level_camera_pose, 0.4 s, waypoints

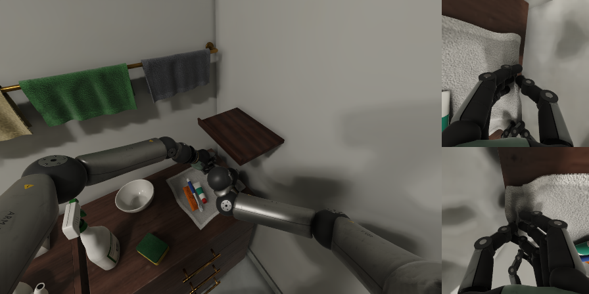R 47 632 489, 22 78 59, -70 55 -46, 0, tips 0 -6 144, 23 15 144, 0 12 149, -23 -6 143. L -41 637 590, 45 75 48, 63 -65 42, 1, tips 0 9 146, 23 2 145, 0 -10 148, -23 -16 145. Base. Head -8 42. Camera 706, 0 67 74, 100 0 0
R512658372522578559430555454000t500500500i500500500m500500500r500500500 L490659397545575548563435542001t500500500i500500500m500500500r500500500 B500500500 E500500

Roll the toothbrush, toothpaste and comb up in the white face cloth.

R513667373523580556430553453000t500513493m500484494 L490667398544577547565437543000t500490496m500511496
